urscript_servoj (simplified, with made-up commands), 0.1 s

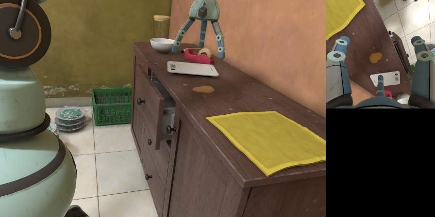R joints 4 19 90 1 60 -94, 498 -31 954, 0 0 -100, 0 100 0, 142, tips 0 -82 147, 71 41 147, -71 41 147. Torso joints 193. Camera -176 -478 1115, 69 59 -43, 68 -73 9
servoj([0.0617, 0.3340, 1.5739, 0.0131, 1.0499, -1.6379])
rq_move(0)
set_thumb([0.000, -0.082, 0.147])
set_index([0.071, 0.041, 0.147])
set_middle([-0.071, 0.041, 0.147])
set_torso([0.193])

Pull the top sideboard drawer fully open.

set_thumb([0.000, -0.081, 0.147])
set_index([0.070, 0.041, 0.147])
set_middle([-0.070, 0.041, 0.147])
